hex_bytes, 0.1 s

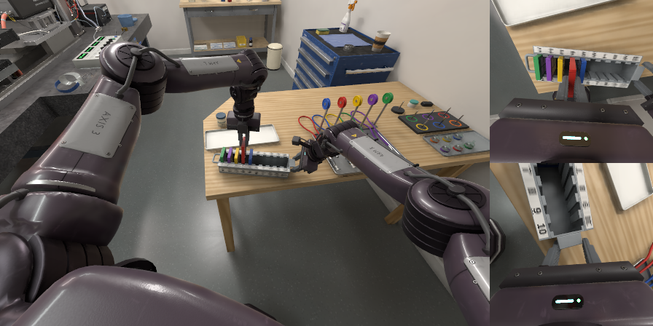R 202 584 520, -31 87 38, 24 -32 92, 43. L -4 489 545, 0 100 -1, 99 0 -12, 11. Camera 640, 0 74 67, 100 0 0

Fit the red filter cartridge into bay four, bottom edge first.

800800800800800800A7C7FD7FD82A800800800FFF
